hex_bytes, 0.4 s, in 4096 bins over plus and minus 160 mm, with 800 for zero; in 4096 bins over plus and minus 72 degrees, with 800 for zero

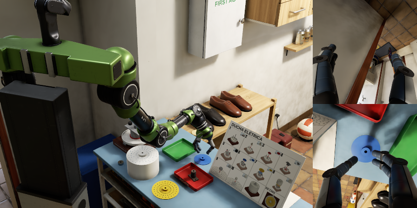R 235 1205 1613, 0 100 0, -90 0 44, 33, tips 0 -25 145, 12 25 147, -12 24 147. L -855 1017 1924, -21 88 43, -37 33 -87, 126, tips 0 75 145, 12 -74 147, -12 -74 147. Base. Camera 2129, -1 49 87, 100 2 0

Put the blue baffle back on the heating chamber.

7F7807948800800800BDB800800800800800800800800800800800800800800800000800800800800800800800800800800800800
